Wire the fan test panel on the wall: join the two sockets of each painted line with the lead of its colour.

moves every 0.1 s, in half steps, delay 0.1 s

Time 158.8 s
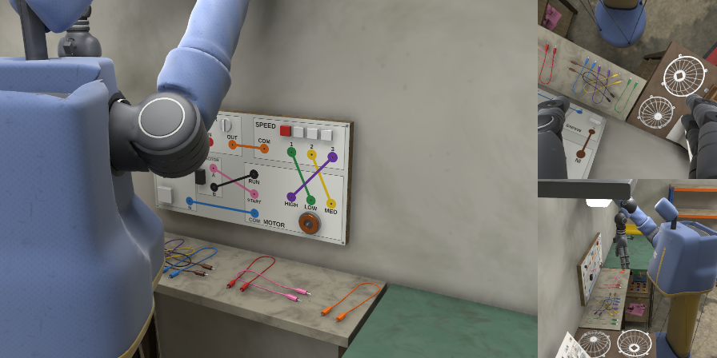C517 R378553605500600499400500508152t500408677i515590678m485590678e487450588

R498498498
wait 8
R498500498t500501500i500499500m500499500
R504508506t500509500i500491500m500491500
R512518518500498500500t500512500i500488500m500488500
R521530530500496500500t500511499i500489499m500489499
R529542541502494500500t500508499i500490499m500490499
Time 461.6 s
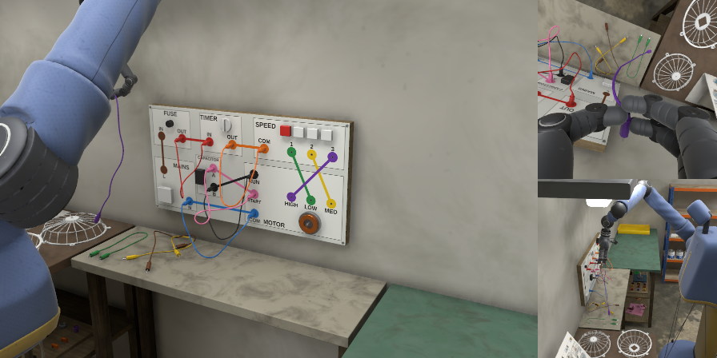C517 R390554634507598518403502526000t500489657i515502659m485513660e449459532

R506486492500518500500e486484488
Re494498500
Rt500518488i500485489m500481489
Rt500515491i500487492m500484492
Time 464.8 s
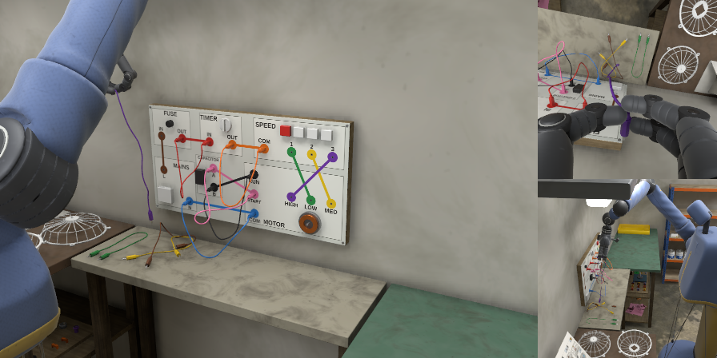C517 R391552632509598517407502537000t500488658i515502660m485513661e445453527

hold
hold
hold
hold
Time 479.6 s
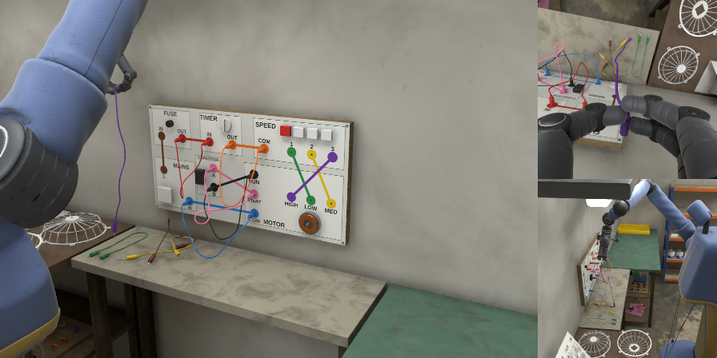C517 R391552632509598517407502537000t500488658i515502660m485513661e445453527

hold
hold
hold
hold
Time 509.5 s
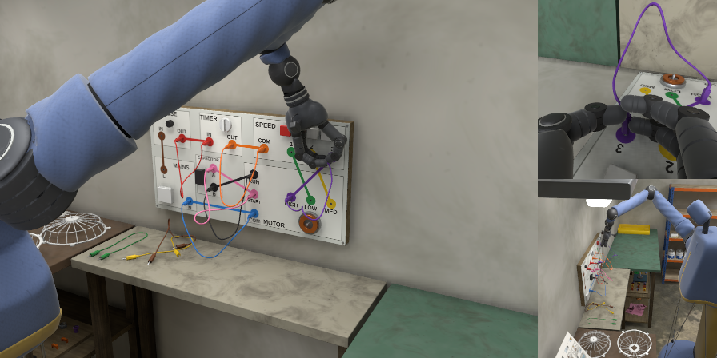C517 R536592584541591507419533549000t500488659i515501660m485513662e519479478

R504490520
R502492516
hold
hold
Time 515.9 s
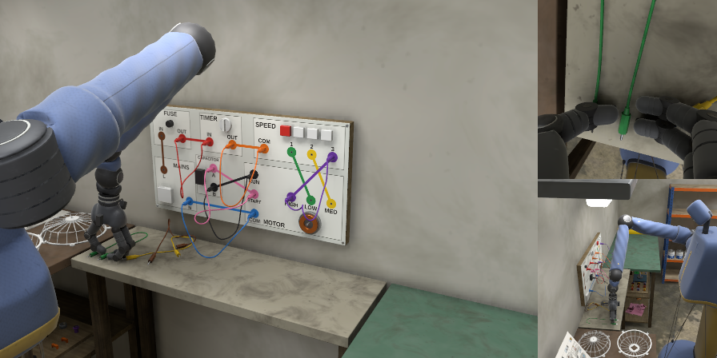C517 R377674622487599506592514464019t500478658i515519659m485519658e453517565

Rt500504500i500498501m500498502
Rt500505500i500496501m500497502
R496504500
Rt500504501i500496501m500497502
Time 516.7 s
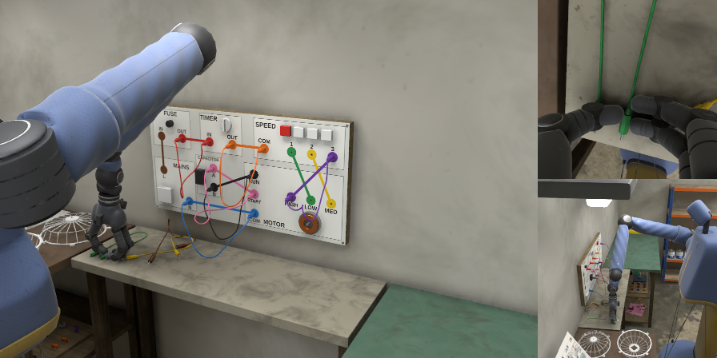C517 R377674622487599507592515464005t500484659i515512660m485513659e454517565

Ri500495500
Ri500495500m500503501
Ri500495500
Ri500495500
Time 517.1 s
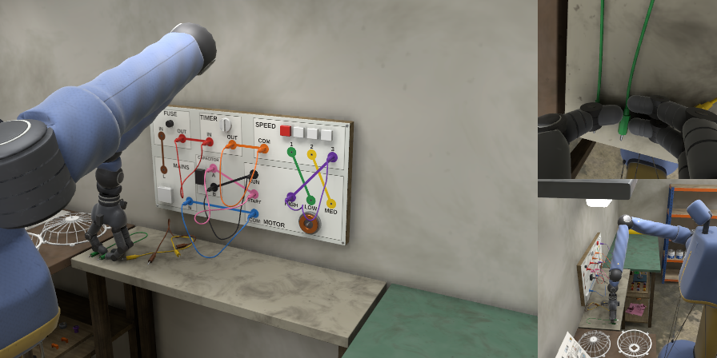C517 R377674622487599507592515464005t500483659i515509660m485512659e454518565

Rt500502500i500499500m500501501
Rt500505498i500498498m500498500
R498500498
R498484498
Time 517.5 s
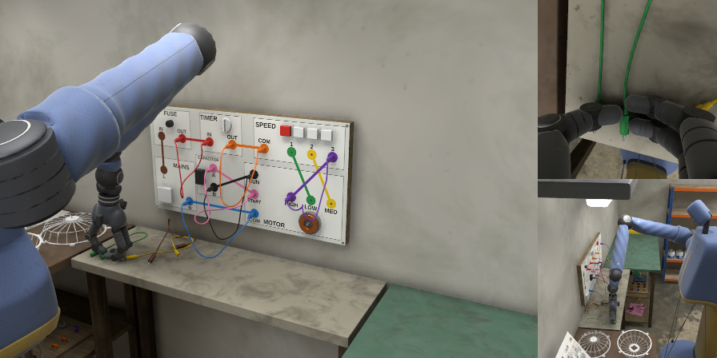C517 R377674622487599507592515464004t500483659i515506660m485513659e454518565

R498462500500504498500
R498434500498512498500
R498412500498526498500t500504499i500497499m500497499
R498390506496552500500t500504498e508448478
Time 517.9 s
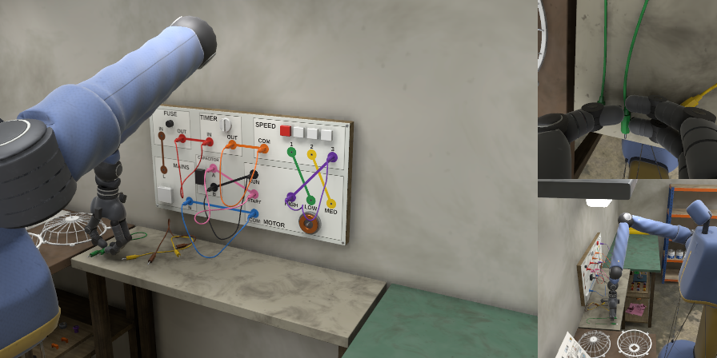C517 R377666622488599506591514460003t500484658i515507660m485513660e454512563

R498382506492578500500t500505498i500496498m500496498
R500384508490592500500i500495498
R502392510488598502500t500506497i500495497m500495497
R500396512488600504500i500495497e506480488
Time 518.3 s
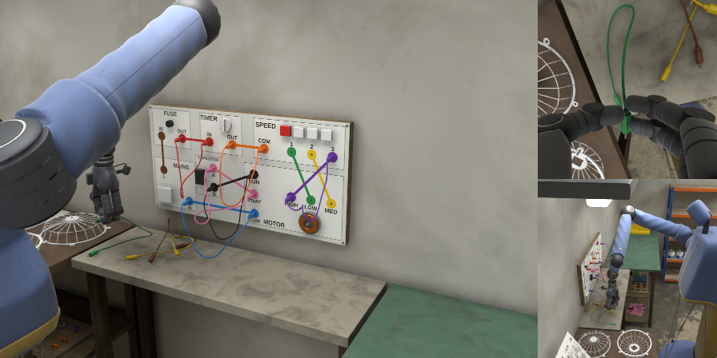C517 R377638624493599507549510414002t500485658i515506660m485513660e459500556

R500394512490600504500t500507497i500495497m500494498e508478486
R502390510492600506500t500507496i500494497m500494497e514482484
R502390508494600508500t500508496m500493497e520482482
R504386508498600508500i500493496m500492496e520480480
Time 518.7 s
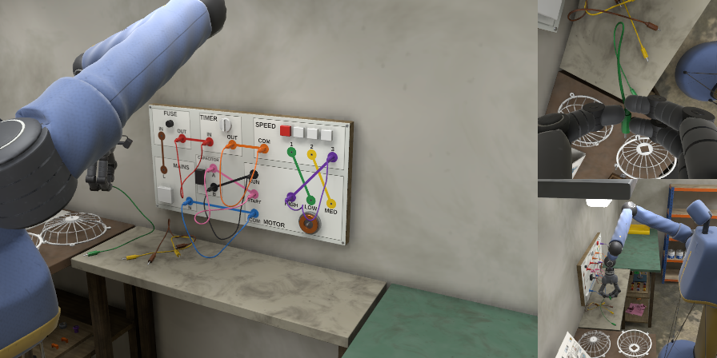C517 R378618626493600506484504401001t500485659i515506660m485513660e461496553

R504380508502598506500t500509495e516474478
R506376508504598506500i500493496m500491496e506464476
R504372510506600504500t500510495i500492496e492456478
R504372510506600502500t500510494i500492495e476450482
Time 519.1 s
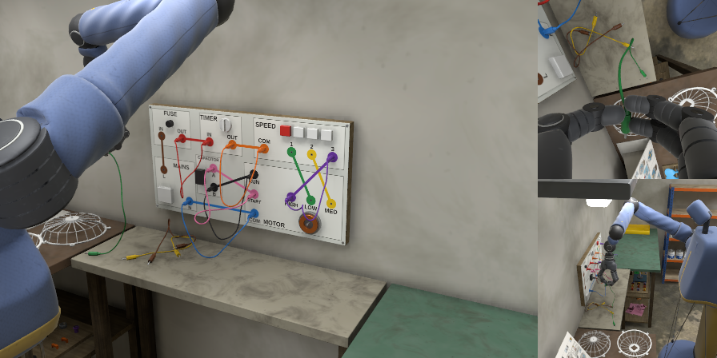C517 R380592629494599512420502440001t500486659i515505660m485513660e466489547

R502376508506596500500t500511494i500491495m500490495e460440481
R500390508506584500500t500512493e439416471
R500408508506572498500m500489495e423400459
R500430506504554496500t500513492i500490494m500489494e429416463
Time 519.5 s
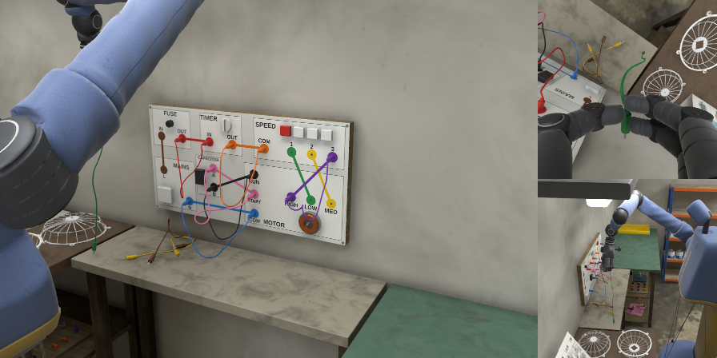C517 R382565631503598518400502507000t500486659i515505660m485513660e458474541

R500452502504536498500m500488494e445444473
R500476502502518498500t500514492e470474485
Rt500514491i500489493m500487493e490494500
R500500500500500500500t500515491
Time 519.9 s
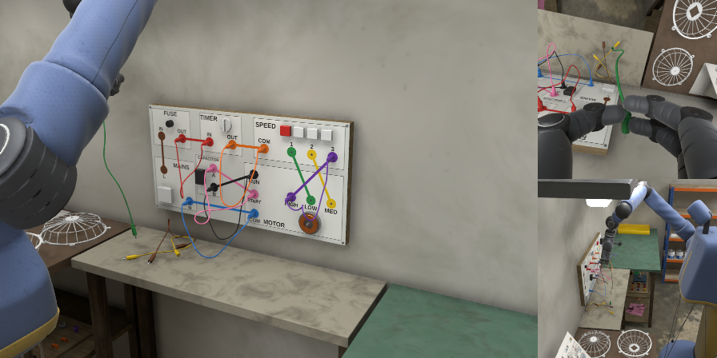C517 R382554632510598518407503537000t500486659i515504660m485513661e446460534

Rt500513492i500490494m500488494
hold
hold
hold
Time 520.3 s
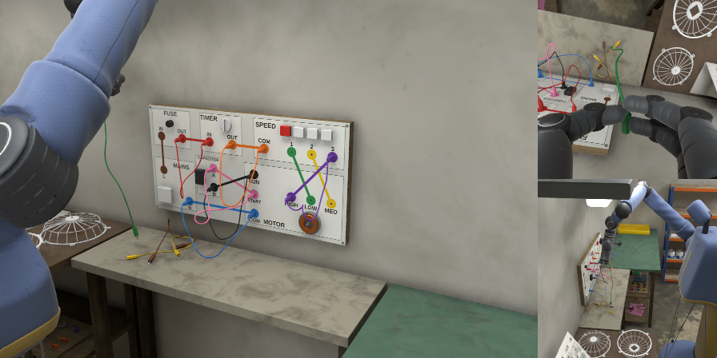C517 R383554632510598518407503537000t500486659i515504660m485513661e446460534

hold
hold
hold
hold
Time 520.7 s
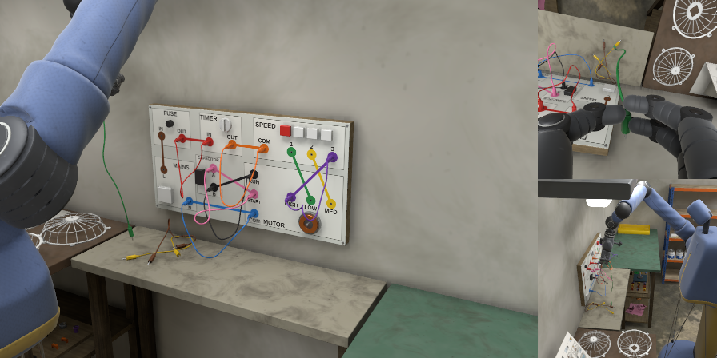C517 R383554632510598518407503537000t500486659i515504660m485513661e446460534

hold
hold
hold
hold
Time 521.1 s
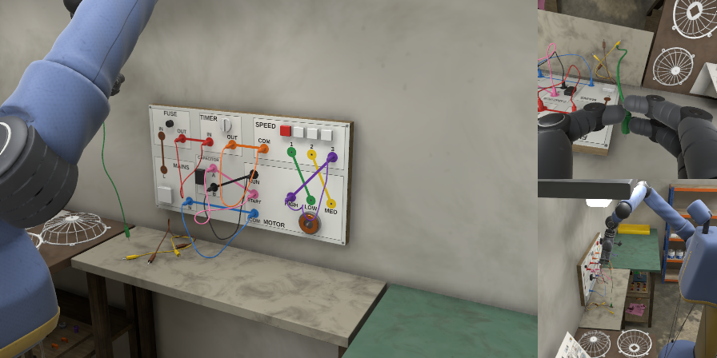C517 R383554632510598518407503537000t500486659i515504660m485513661e446460534

hold
hold
hold
hold
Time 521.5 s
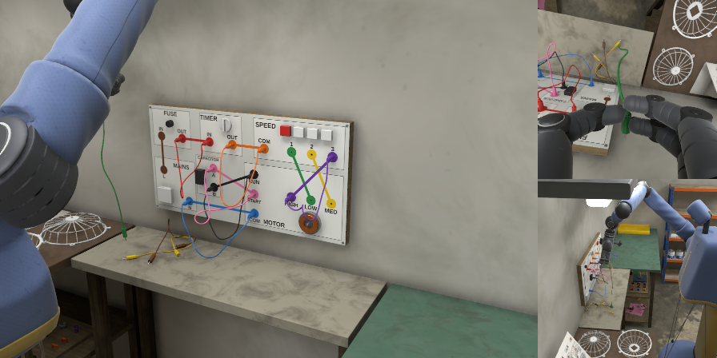C517 R383554632510598518407503537000t500486659i515504660m485513661e446460534

hold
hold
hold
hold
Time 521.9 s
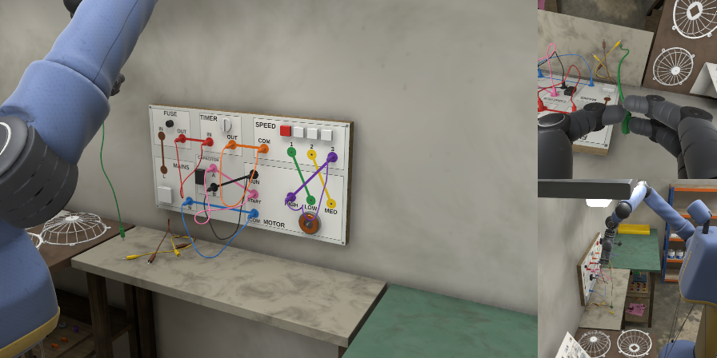C517 R383554632510598518407503537000t500486659i515504660m485513661e446460534

hold
hold
hold
hold
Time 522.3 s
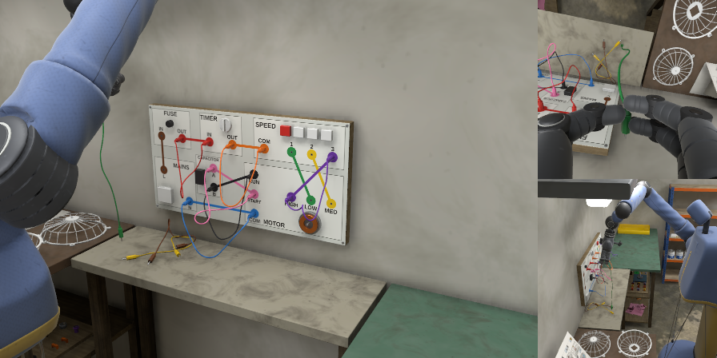C517 R383554632510598518407503537000t500486659i515504660m485513661e446460534

hold
hold
hold
hold
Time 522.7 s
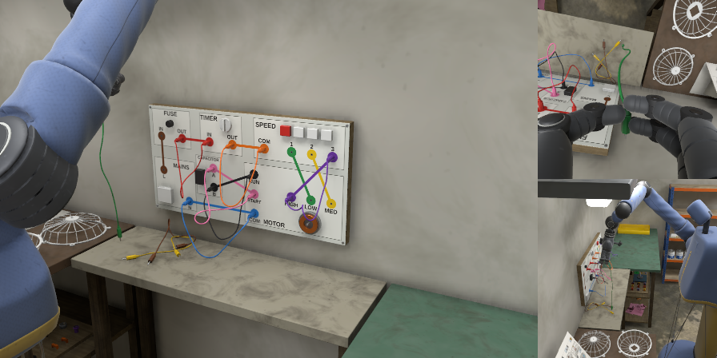C517 R383554632510598518407503537000t500486659i515504660m485513661e446460534

hold
hold
hold
hold
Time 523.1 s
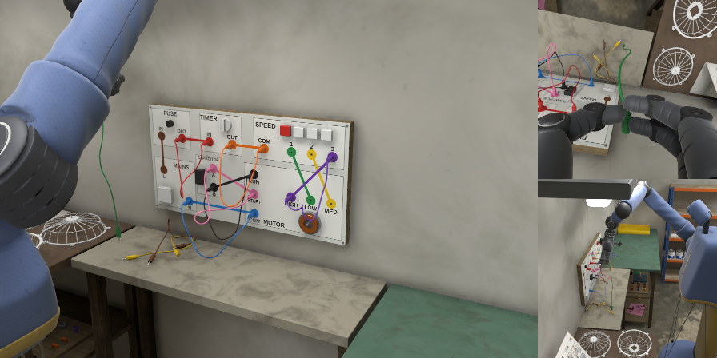C517 R383554632510598518407503537000t500486659i515504660m485513661e446460534

hold
hold
hold
hold
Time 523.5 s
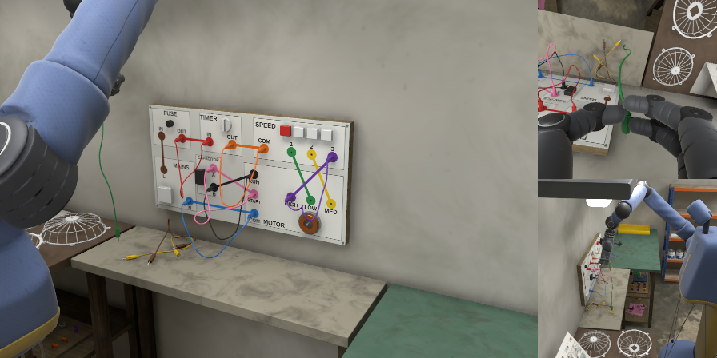C517 R383554632510598518407503537000t500486659i515504660m485513661e446460534

hold
hold
hold
hold
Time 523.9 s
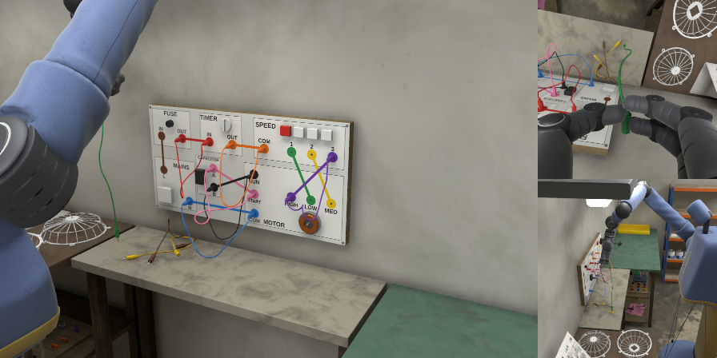C517 R383554632510598518407503537000t500486659i515504660m485513661e446460534

hold
hold
hold
hold
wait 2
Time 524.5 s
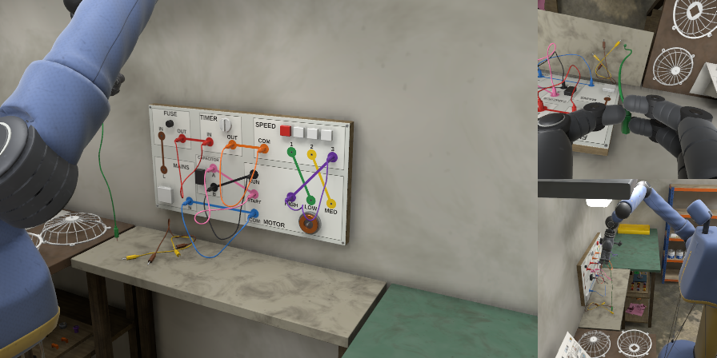C517 R383554632510598518407503537000t500486659i515504660m485513661e446460534

hold
hold
hold
hold
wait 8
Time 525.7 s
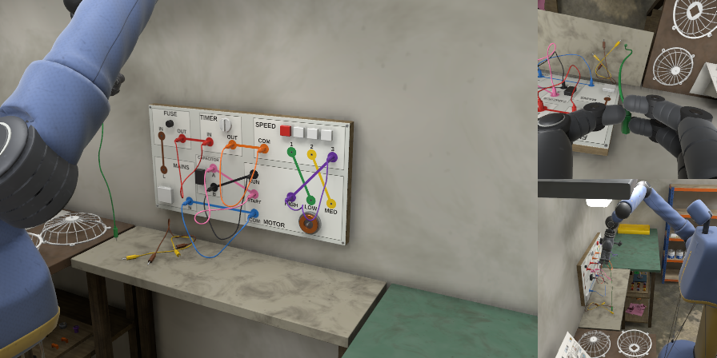C517 R383554632510598518407503537000t500486659i515504660m485513661e446460534

hold
hold
hold
hold
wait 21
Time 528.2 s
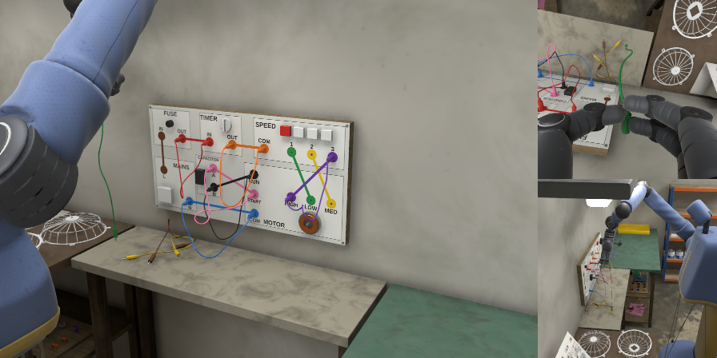C517 R383554632510598518407503537000t500486659i515504660m485513661e446460534

hold
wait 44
R506498494e502496494
R516498488e506486482
R526496481e513478470
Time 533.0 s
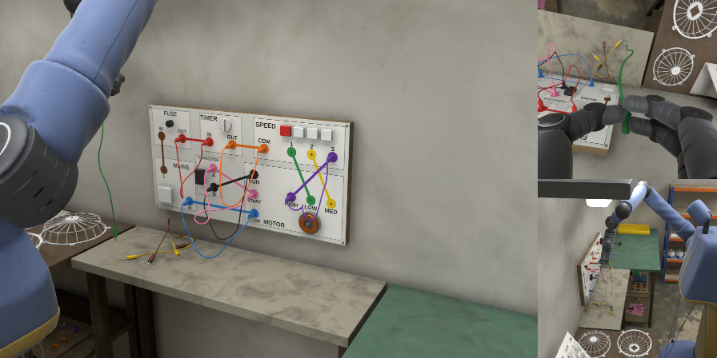C517 R383554632510598518407503537000t500486659i515504660m485513661e446459534

R535496473e517470460
R545496463e527468455
R555498457e545480455
R565498449t500515490i500488492m500486492e563492455
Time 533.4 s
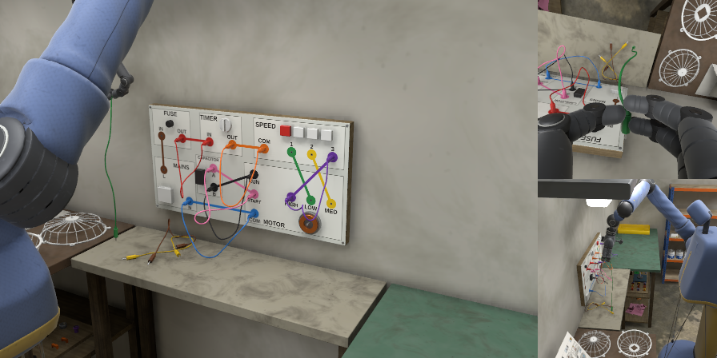C517 R391554626510598518407503537000t500486659i515504660m485513661e450452524

R573498441t500513492i500490494m500488494e573498449
R581498434t500514491i500489493m500487493e581498440
R589498426e585500432
R598496418t500515490i500488492m500486492e590502420
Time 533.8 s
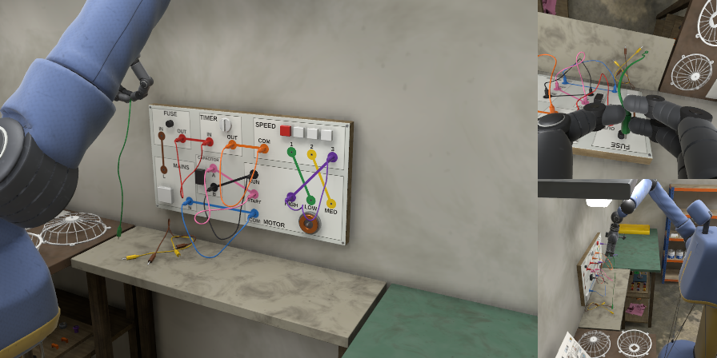C517 R408555613510598519407502537000t500486659i515504660m485513661e466450512

R606498412t500518488i500486491m500484491e592508410
R612498410t500520487i500485490m500482490e590512404
R612498410498502500500t500522484i500483488m500480488e586516400
R612498412t500524482i500481487m500478487e580520398
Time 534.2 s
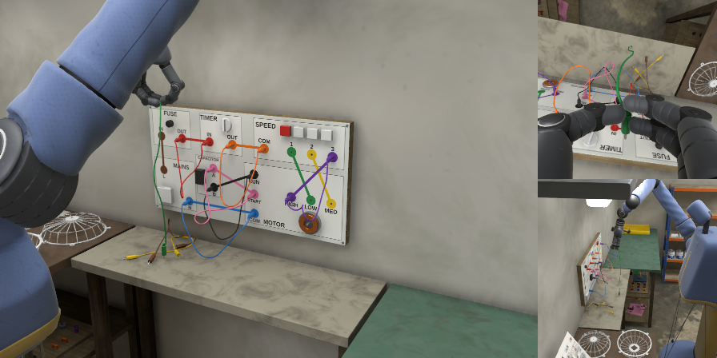C517 R432555594510598519407502537000t500487659i515504660m485513661e487451490

R614498416t500525481i500480486m500477486e574524395
R618498420e568530395
R618496422e564536395
R621498426e558540399
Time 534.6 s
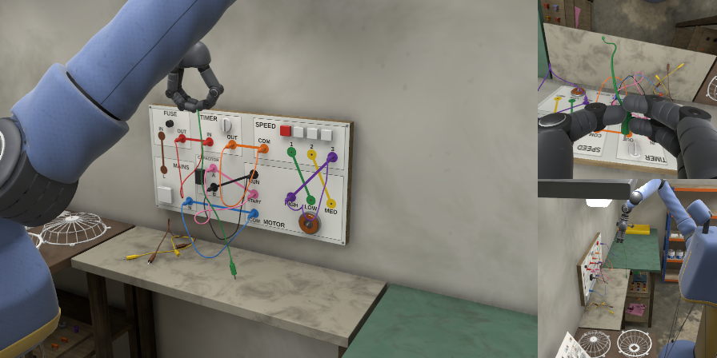C517 R459555576509598519407501537000t500487659i515503660m485512661e505456466

R623498432e550542405
R627498438e546544411
R629496446498500496500e540544421
R625496454e531542435
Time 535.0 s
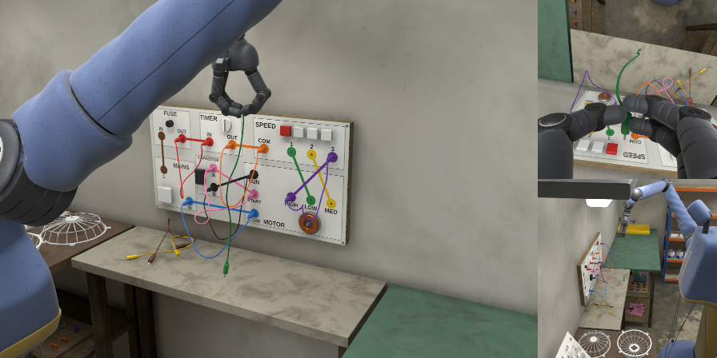C517 R487555561509598519407501537000t500487659i515503661m485512661e517466443

R617496464e525538446
R606496476e521532462
R598496484e516526476
R590496490e512520486
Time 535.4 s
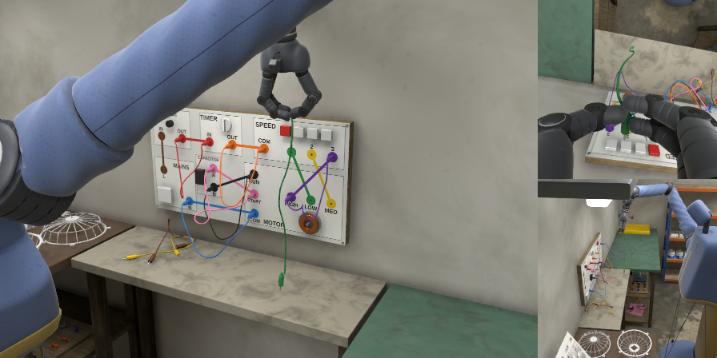C517 R514555553509598519407501537000t500487659i515503661m485512661e523475430

R580496494e510516492
R566496497e508512498
R552494499
R538496497
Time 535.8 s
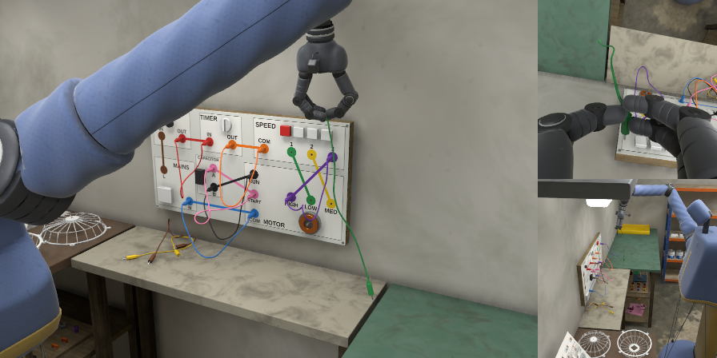C517 R532556551509598518407502537000t500487659i515503661m485512661e525478427

R524496496
R510496498
hold
hold
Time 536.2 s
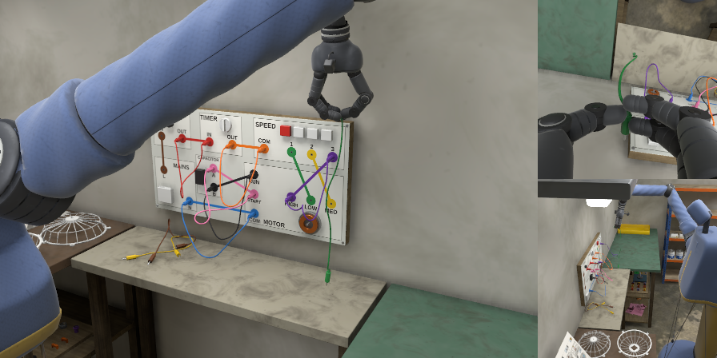C517 R539556551510598519407502537000t500487659i515503661m485512661e526479427

hold
hold
R496496498
R496494498
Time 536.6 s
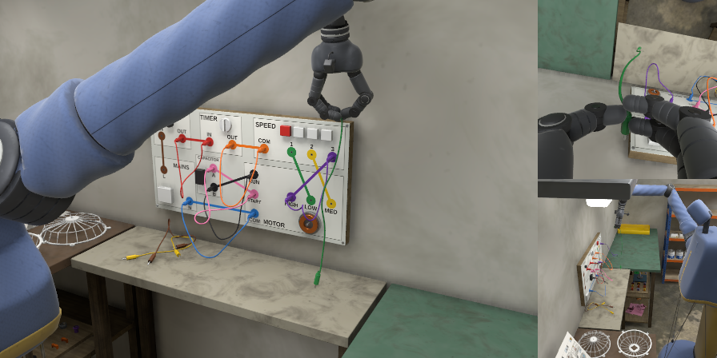C517 R539555551510598519407502537000t500487659i515504661m485512661e526479427

R496494498
hold
hold
hold
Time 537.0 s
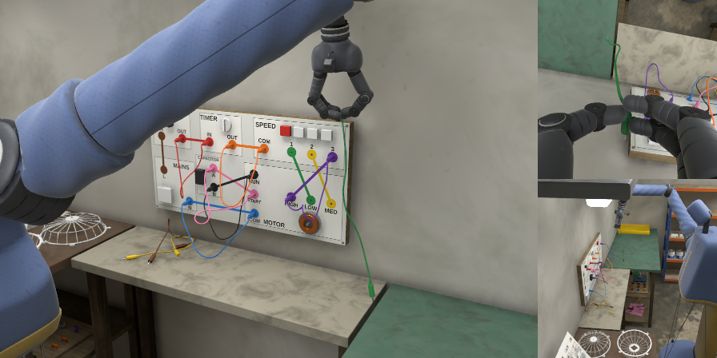C517 R539555551510598519407502537000t500487659i515504661m485512661e526479427

hold
hold
hold
hold
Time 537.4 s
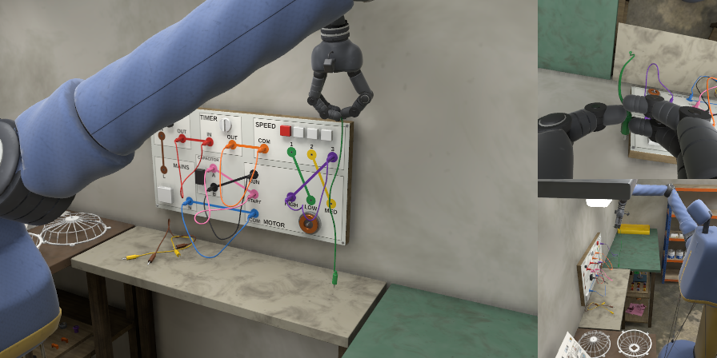C517 R539555551510598519407502537000t500487659i515504661m485512661e526479427

hold
hold
hold
hold
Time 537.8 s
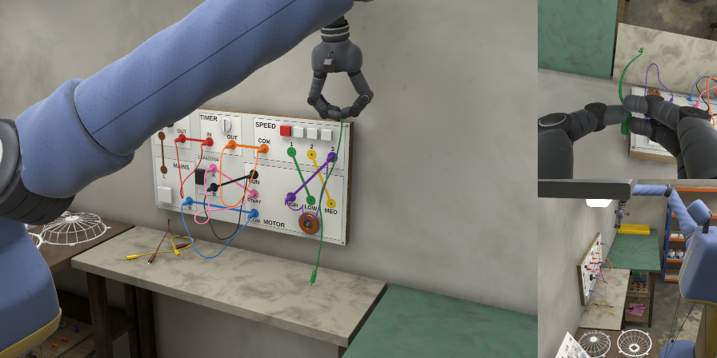C517 R539555551510598519407502538000t500487659i515504661m485512661e526479427

hold
hold
hold
hold
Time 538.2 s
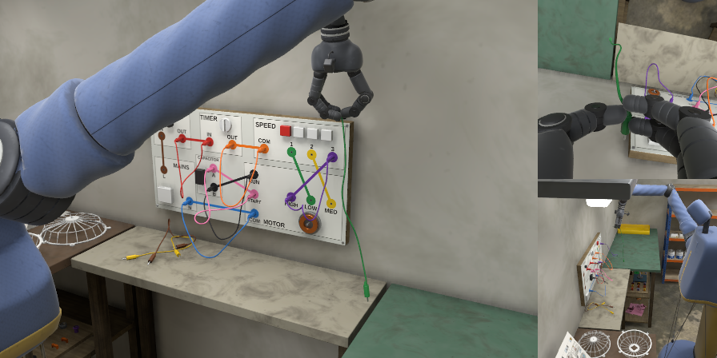C517 R539555551510598519407502538000t500487659i515503661m485512661e526479427

hold
hold
hold
hold
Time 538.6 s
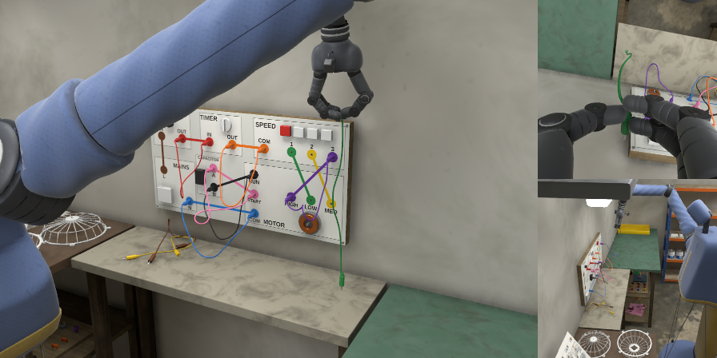C517 R539555551510598519407502538000t500487659i515503661m485512661e526479427

hold
hold
hold
hold
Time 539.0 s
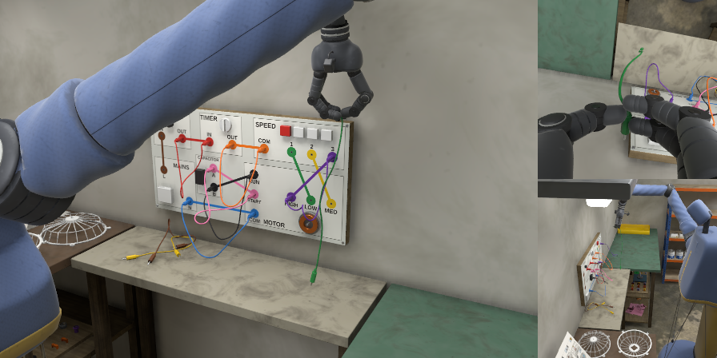C517 R539555551510598519407502538000t500487659i515503661m485512661e526479427

hold
hold
hold
hold
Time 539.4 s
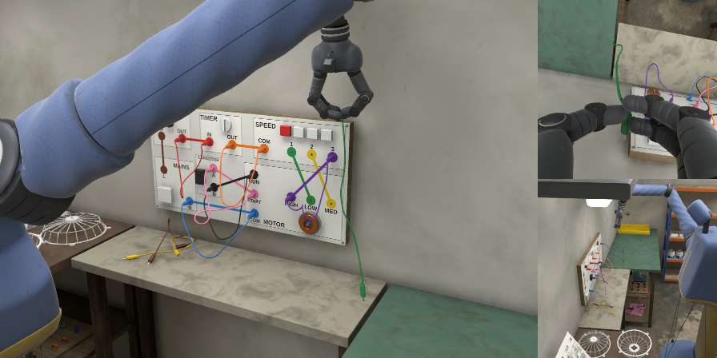C517 R539555551510598519407502538000t500487659i515503661m485512661e526479427

hold
hold
hold
hold
